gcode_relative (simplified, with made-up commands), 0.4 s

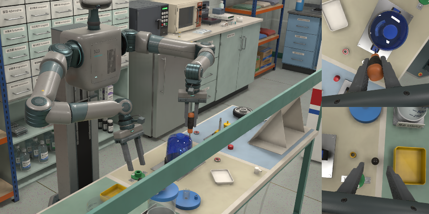R 588 -271 104, 34 -2 -94, -7 -100 0, 58. L 622 72 191, 0 0 -100, -80 -60 0, 29. Base. Camera 1623 -1442 1020, -57 73 -38, 78 63 3

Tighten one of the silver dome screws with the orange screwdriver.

T2 G91 G1 X0.8 Y-0.4 Z-0.1 A-0.1 B0.0 C-49.3 S19.1
